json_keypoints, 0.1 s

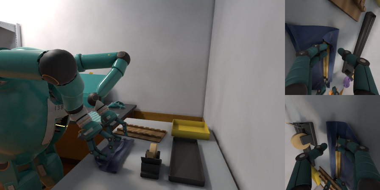R 402 -107 52, 63 -2 -78, -78 2 -63, 26, tips 0 -22 145, 12 21 147, -12 21 146. L 412 81 51, 64 -2 -77, 77 -1 64, 26, tips 0 23 145, 12 -21 146, -12 -21 147. Base. Camera 640 -789 420, -15 98 -17, 99 15 5
{"right": {"points": [326.6, -104.9, 145.1, 420.0, -107.3, 66.3, 384.3, -106.2, 37.4], "thumb": [0.0, -22.1, 145.4], "index": [11.5, 21.0, 146.9], "middle": [-11.5, 21.0, 146.5]}, "left": {"points": [335.3, 83.6, 143.4, 429.9, 80.5, 66.1, 394.4, 81.0, 36.4], "thumb": [0.0, 22.5, 145.3], "index": [11.5, -20.9, 146.3], "middle": [-11.5, -20.9, 146.6]}, "base": [0.0, 0.0, 0.000]}

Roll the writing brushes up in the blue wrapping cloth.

{"right": {"points": [325.4, -104.8, 155.1, 415.3, -107.0, 72.3, 378.1, -105.7, 44.8], "thumb": [0.0, -22.2, 145.3], "index": [11.5, 21.6, 146.8], "middle": [-11.5, 21.1, 146.4]}, "left": {"points": [334.0, 83.7, 153.4, 425.3, 80.9, 72.2, 388.1, 81.5, 43.8], "thumb": [0.0, 22.5, 145.2], "index": [11.5, -21.1, 146.2], "middle": [-11.5, -20.7, 146.6]}, "base": [-0.1, 0.0, 0.000]}
